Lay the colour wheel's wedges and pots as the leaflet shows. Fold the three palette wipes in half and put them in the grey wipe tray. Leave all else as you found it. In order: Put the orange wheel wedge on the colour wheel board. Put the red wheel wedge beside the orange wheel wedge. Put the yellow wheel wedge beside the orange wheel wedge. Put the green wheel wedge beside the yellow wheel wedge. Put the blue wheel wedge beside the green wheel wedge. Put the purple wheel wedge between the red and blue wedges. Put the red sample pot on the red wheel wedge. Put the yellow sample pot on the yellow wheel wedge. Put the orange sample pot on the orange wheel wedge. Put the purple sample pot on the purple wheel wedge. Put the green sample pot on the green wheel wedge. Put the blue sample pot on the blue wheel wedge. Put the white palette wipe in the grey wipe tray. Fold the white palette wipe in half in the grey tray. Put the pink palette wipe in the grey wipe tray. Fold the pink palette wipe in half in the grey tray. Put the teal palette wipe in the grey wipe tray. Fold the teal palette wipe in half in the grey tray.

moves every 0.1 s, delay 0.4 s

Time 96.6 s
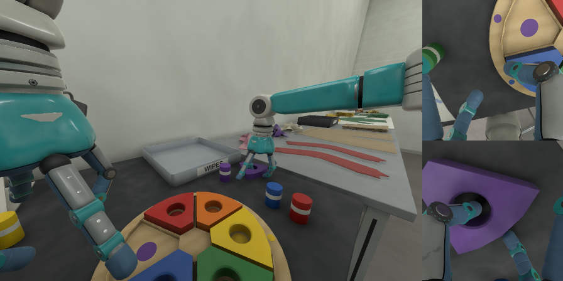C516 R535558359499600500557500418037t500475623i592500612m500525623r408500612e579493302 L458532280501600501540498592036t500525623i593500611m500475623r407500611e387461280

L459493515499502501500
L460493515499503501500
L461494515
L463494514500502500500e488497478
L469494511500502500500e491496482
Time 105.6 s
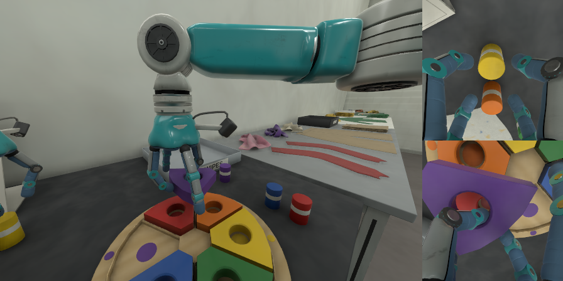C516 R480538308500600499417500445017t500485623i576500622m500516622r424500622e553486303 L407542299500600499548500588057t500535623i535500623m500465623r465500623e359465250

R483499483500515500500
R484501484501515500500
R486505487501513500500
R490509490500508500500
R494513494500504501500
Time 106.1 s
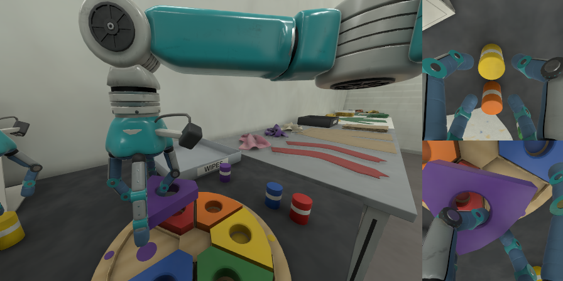C516 R469538298500600499403500474017t500485623i576500622m500516622r424500622e541485300 L407542299500600500548500588057t500535623i535500623m500465623r465500623e359465250

R497515497
R499514498500500500500
R500511499
R501508499
R501506499
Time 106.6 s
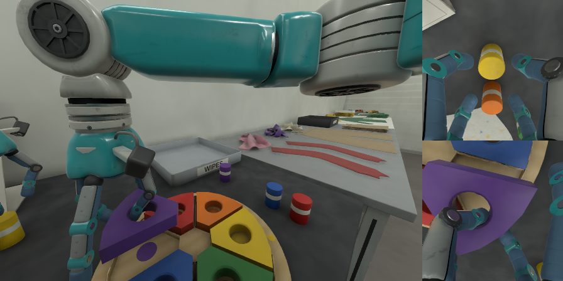C516 R464542293500600500400500490017t500485623i576500622m500516622r424500622e537488298 L407542299500600500548500588057t500535623i535500623m500465623r465500623e359465250

R500503499
hold
R500499499
hold
hold
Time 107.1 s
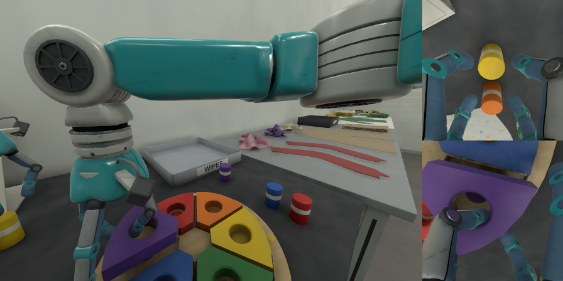C516 R464548292500600500400500491017t500485623i576500622m500516622r424500622e536492297 L407542299500600500548500588057t500535623i535500623m500465623r465500623e359465250

hold
R500499500
R500501500500500499500
R500503499
R499504499500501498500
R499504500500501498500
R499504500500501498500
R500504500
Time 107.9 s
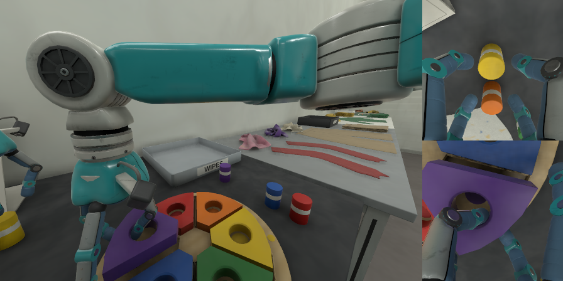C516 R463549293500600500400500490017t500485623i576500622m500516622r424500622e536492297 L407542299500600500548500588057t500535623i535500623m500465623r465500623e359465250

R500503499500500499500
R500503499
R500503499
R500502499
R500502499
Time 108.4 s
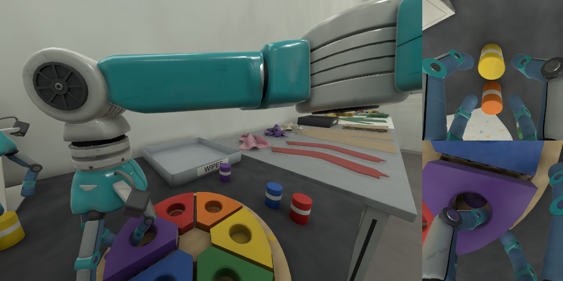C516 R463552293503600499400503492017t500485623i576500622m500516622r424500622e534493296 L407542299500600500548500588057t500535623i535500623m500465623r465500623e359465250

R500502499
R500502499
R500503499
R501498500m500490496
R501498500t500510495m500492497
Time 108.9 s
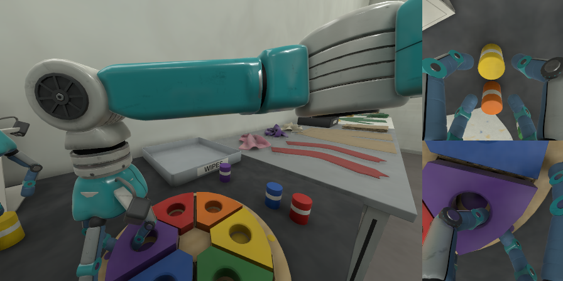C516 R463554293503600499400503492017t500485623i576500622m500516622r424500622e534494295 L407542299500600500548500588057t500535623i535500623m500465623r465500623e359465250

hold
hold
hold
hold
hold
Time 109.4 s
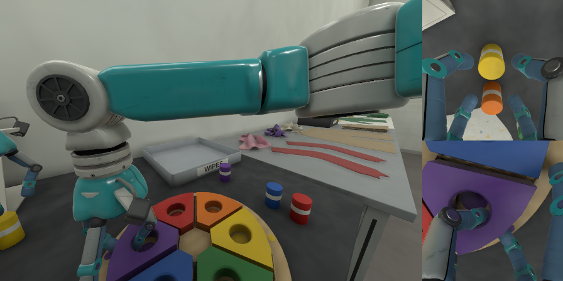C516 R463554293503600499400503492017t500485623i576500622m500516622r424500622e534495295 L407542299500600499548500588057t500535623i535500623m500465623r465500623e359465250

R500499498t500507496m500492497
Rt500503499m500497499
Rt500499500m500501500
Rt500498500m500502500
Rt500497499m500504500
Rt500496499m500505500
Rt500493500i510500495m500507501r490500495
Ri512500494r488500494
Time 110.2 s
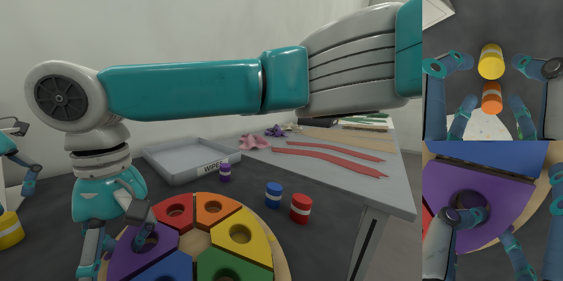C516 R463554292503600499400503492020t500483623i576500622m500516622r424500622e534495295 L407542299500600500548500588057t500535623i535500623m500465623r465500623e359465250

Ri512500493r488500493
Ri509500494r491500494
hold
Ri504500496m500501500r496500496
Ri503500497r497500497
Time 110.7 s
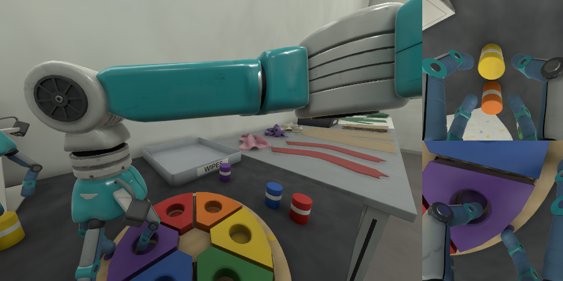C516 R463555292504600499400504492035t500476623i587500616m500524623r413500616e534495295 L407542299500600500548500588057t500535623i535500623m500465623r465500623e359465250

Ri503500497r497500497
hold
Ri505500496r495500496
R500495499
R500491499
R500487500i503500497r497500497
R501483500i503500497r497500497
R501477500i503500497r497500497
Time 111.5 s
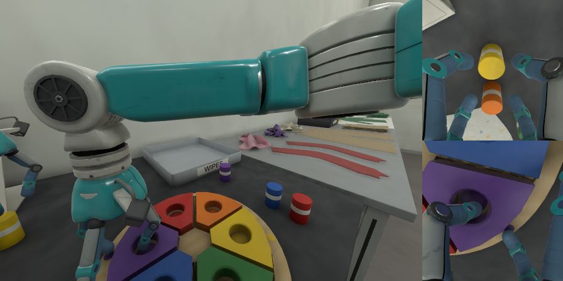C516 R463554292504600499400504492036t500475623i591500613m500525623r409500613e534494295 L407542299500600500548500588057t500535623i535500623m500465623r465500623e359465250

R503473500
R509472501i503500497r497500497
R517473504500501500500i503500497
R529480507500502500500r497500497
R539486509500502500500r495500495
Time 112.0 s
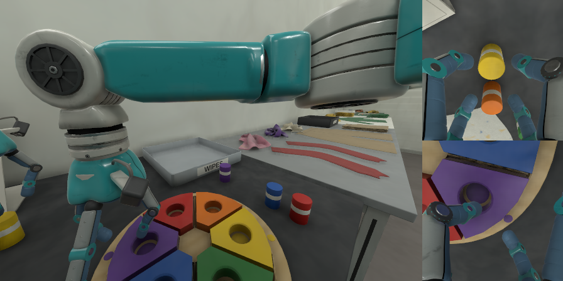C516 R463546292503600499400503492036t500475623i593500612m500525623r408500612e534489297 L407542299500600500548500588057t500535623i535500623m500465623r465500623e359465250

R544491510500502500500
R545493511500502501500
R544494511500502501500r497500497e546497506 L500503499
R544494510500502500500r497500497 L500507500
R544494510500503500500 L500509500
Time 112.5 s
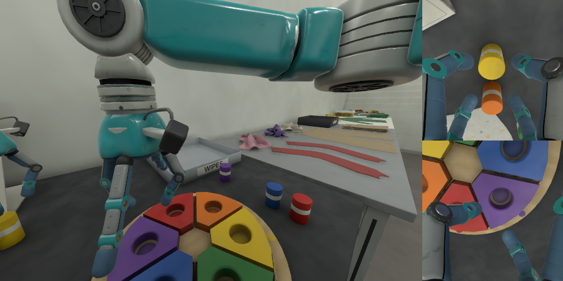C516 R477535296503600500400503494036t500475623i592500612m500525623r408500612e551486302 L407542299500600499548500588057t500535623i535500623m500465623r465500623e359465250

R545494510 L499510500
R544494510500502500500 L500511499
R545494511500502500500 L500511499
R544494511500502500500 L500510499
R545494511500502500500 L500509499
